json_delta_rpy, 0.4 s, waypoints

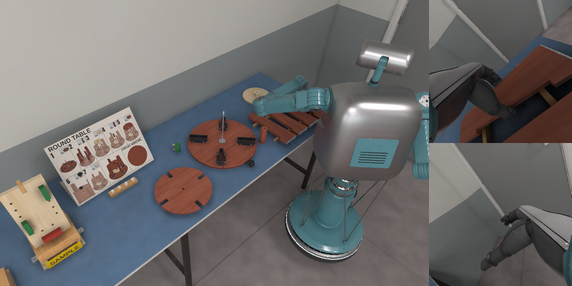R 302 -378 92, 67 70 -25, 72 -69 -2, 96, tips 15 -12 123, 21 106 124, 4 106 125. L 486 157 30, 0 0 -100, -72 69 0, 63, tips 15 -6 125, 21 -84 126, 4 -84 126. Base. Camera -1115 666 1216, 72 2 -70, 5 -100 2

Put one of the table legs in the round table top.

{"right": {"position": {"x": 0.0, "y": 0.1, "z": 0.0}}, "left": {"position": {"x": -0.7, "y": 0.6, "z": 10.5}, "rotation": {"roll": 0.0, "pitch": 0.1, "yaw": 0.0}, "grip": 0.47, "thumb": {"thumb_x": 2.1, "thumb_y": -35.0, "thumb_z": -6.2}, "index": {"index_x": -0.6, "index_y": 22.2, "index_z": -3.5}, "middle": {"middle_x": 0.0, "middle_y": 12.5, "middle_z": -3.5}}, "base": {"forward": -0.1, "left": 0.0, "turn_left": 0.0}}
